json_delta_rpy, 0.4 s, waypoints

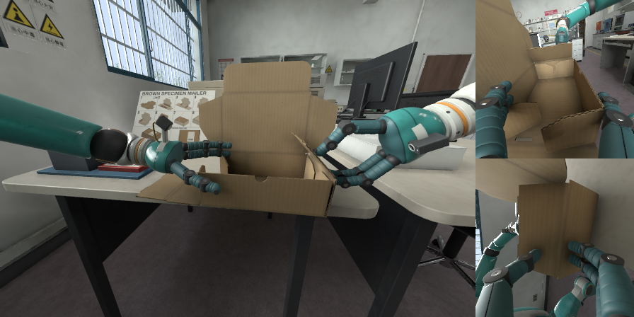R 478 -125 86, 13 86 -49, 13 -50 -85, 41, tips 0 -30 145, 12 29 147, -12 29 146. L 492 85 68, 7 -99 -16, -98 -3 -20, 126, tips 0 76 145, 12 -74 147, -12 -73 147. Base. Head 7 18. Camera 184 10 185, 94 11 -31, 12 -99 0

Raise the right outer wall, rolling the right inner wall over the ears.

{"right": {"position": {"x": 16.8, "y": 13.2, "z": -9.6}, "rotation": {"roll": -22.0, "pitch": -3.5, "yaw": -4.1}, "grip": 0.35, "thumb": {"thumb_x": 0.0, "thumb_y": -1.6, "thumb_z": 0.4}, "index": {"index_x": 0.0, "index_y": 0.6, "index_z": 0.0}, "middle": {"middle_x": 0.0, "middle_y": 0.3, "middle_z": 0.1}}, "left": {"position": {"x": -2.3, "y": 2.4, "z": -19.0}, "rotation": {"roll": 0.2, "pitch": 5.7, "yaw": 0.2}, "grip": 0.93, "thumb": {"thumb_x": 0.0, "thumb_y": -1.0, "thumb_z": 0.6}, "index": {"index_x": 0.0, "index_y": 0.4, "index_z": 0.0}, "middle": {"middle_x": 0.0, "middle_y": 16.6, "middle_z": 5.0}}, "base": {"forward": 0.0, "left": 0.1, "turn_left": 0.0}, "head": {"pan": 0.0, "tilt": -0.1}}
